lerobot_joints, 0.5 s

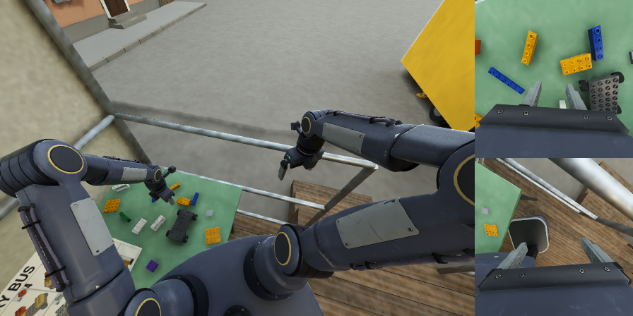R joints 20 -7 2 122 -21 61 -8, 291 -341 295, 0 0 -100, 0 -100 0, 110. L joints -4 53 -4 100 -33 32 -26, 475 167 57, 0 0 -100, -83 -56 0, 49. Torso joints 537. Base. Camera 43 -26 805, 58 -21 -79, -34 -94 0
{"right_j1.pos": 19.7, "right_j2.pos": -7.4, "right_j3.pos": 2.0, "right_j4.pos": 121.6, "right_j5.pos": -21.5, "right_j6.pos": 61.3, "right_j7.pos": -8.0, "right_grip.pos": 100, "left_j1.pos": -4.4, "left_j2.pos": 53.4, "left_j3.pos": -4.3, "left_j4.pos": 99.6, "left_j5.pos": -32.7, "left_j6.pos": 31.9, "left_j7.pos": -25.6, "left_grip.pos": 44, "t1.pos": 537.4, "forward.pos": 0.0, "left.pos": 0.0, "turn_left.pos": 0.0}

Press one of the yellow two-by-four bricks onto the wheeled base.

{"right_j1.pos": 19.7, "right_j2.pos": -7.4, "right_j3.pos": 2.0, "right_j4.pos": 121.6, "right_j5.pos": -21.5, "right_j6.pos": 61.3, "right_j7.pos": -8.0, "right_grip.pos": 100, "left_j1.pos": -2.7, "left_j2.pos": 54.7, "left_j3.pos": 5.0, "left_j4.pos": 100.3, "left_j5.pos": -44.5, "left_j6.pos": 35.6, "left_j7.pos": -54.8, "left_grip.pos": 35, "t1.pos": 537.4, "forward.pos": 0.0, "left.pos": 0.0, "turn_left.pos": 0.0}
